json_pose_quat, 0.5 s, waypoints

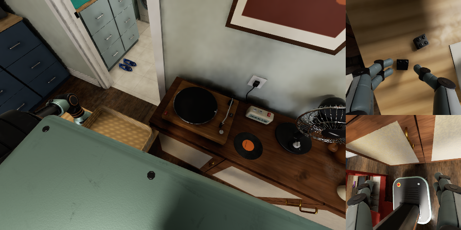R 170 -174 765, 48 34 -81, 0 -92 -39, 126, tips 0 -75 146, 12 74 147, -12 74 147. L 234 551 895, -17 -26 -95, -91 40 5, 43, tips 0 31 145, 12 -29 146, -12 -30 146. Base. Camera 110 26 1669, 44 17 -88, 37 -93 0
{"right": {"position": [0.170, -0.174, 0.765], "rotation": [0.190, -0.950, 0.051, -0.242], "gripper": 0.126, "thumb": [0.000, -0.075, 0.146], "index": [0.012, 0.074, 0.147], "middle": [-0.012, 0.074, 0.147]}, "left": {"position": [0.234, 0.551, 0.895], "rotation": [0.143, 0.542, -0.826, 0.063], "gripper": 0.043, "thumb": [0.000, 0.031, 0.145], "index": [0.012, -0.029, 0.146], "middle": [-0.012, -0.030, 0.146]}, "base": [0.000, 0.000, 0.000]}

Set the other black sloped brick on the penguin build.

{"left": {"position": [0.234, 0.550, 0.862], "rotation": [0.145, 0.530, -0.833, 0.062], "index": [0.012, -0.030, 0.146]}, "base": [0.000, 0.000, -0.001]}
